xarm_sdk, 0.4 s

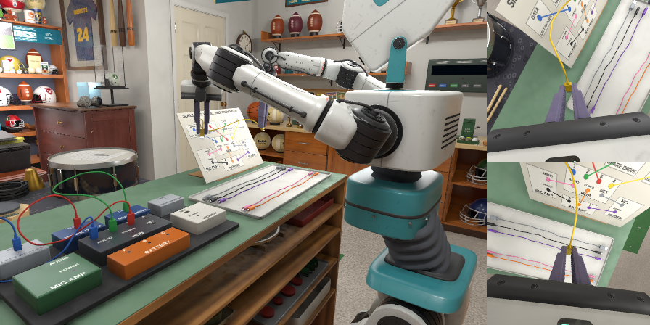R 597 -131 226, 12 -1 -99, 25 -97 4, 12. L 638 145 226, 26 -21 -94, -73 -68 -5, 15. Base. Camera -207 886 380, 64 -73 -23, -75 -66 1
right.set_servo_cartesian([596.7, -130.5, 226.4, 178.0, -6.5, 14.8])
right.set_gripper_position(78)
left.set_servo_cartesian([637.7, 145.3, 225.9, -176.9, -19.6, -48.3])
left.set_gripper_position(98)
base.move(0.0, 0.0, 0.0)

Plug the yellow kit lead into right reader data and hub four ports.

right.set_servo_cartesian([596.5, -129.5, 226.5, 177.9, -6.6, 14.8])
right.set_gripper_position(0)
left.set_servo_cartesian([637.4, 147.1, 226.2, -177.0, -19.6, -48.3])
left.set_gripper_position(0)
base.move(-2.3, 0.0, 5.2)
